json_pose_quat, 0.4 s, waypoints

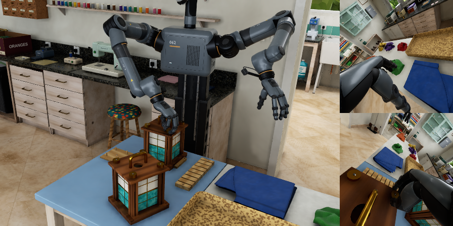R 502 52 200, 0 -1 -100, 35 94 -1, 19, tips 16 29 123, 25 66 124, 6 63 124, -13 41 58. L 452 474 339, -1 0 -100, -71 -70 1, 96, tips 17 13 122, 29 -106 123, 6 -107 125, -18 -107 121. Base. Camera 1788 486 824, -88 -30 -37, -33 94 3
{"right": {"position": [0.502, 0.052, 0.200], "rotation": [0.000, 0.179, 0.984, -0.004], "gripper": 0.019, "thumb": [0.016, 0.029, 0.123], "index": [0.025, 0.066, 0.124], "middle": [0.006, 0.063, 0.124], "ring": [-0.013, 0.041, 0.058]}, "left": {"position": [0.452, 0.474, 0.339], "rotation": [0.003, 0.922, -0.387, -0.005], "gripper": 0.096, "thumb": [0.017, 0.013, 0.122], "index": [0.029, -0.106, 0.123], "middle": [0.006, -0.107, 0.125], "ring": [-0.018, -0.107, 0.121]}, "base": [0.000, 0.000, 0.000]}

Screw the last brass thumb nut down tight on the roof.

{"right": {"position": [0.502, 0.055, 0.202], "rotation": [0.001, 0.569, 0.822, 0.002], "gripper": 0.004, "thumb": [0.019, 0.042, 0.119], "index": [0.025, 0.060, 0.122], "middle": [0.006, 0.060, 0.122], "ring": [-0.013, 0.043, 0.056]}, "left": {"position": [0.452, 0.475, 0.339]}}
